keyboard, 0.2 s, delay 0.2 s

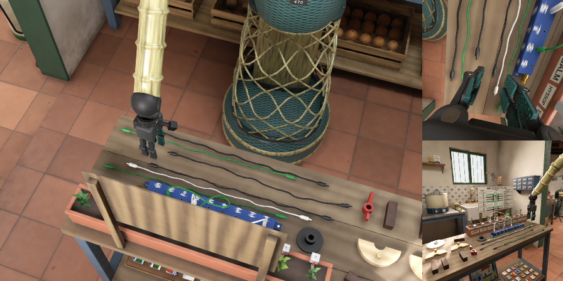R -192 1391 829, -1 100 -5, -39 -5 -92, 44. Base. Camera 2308, 0 85 52, 100 0 0

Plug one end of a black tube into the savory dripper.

> a1 f9 s1 i1 q1
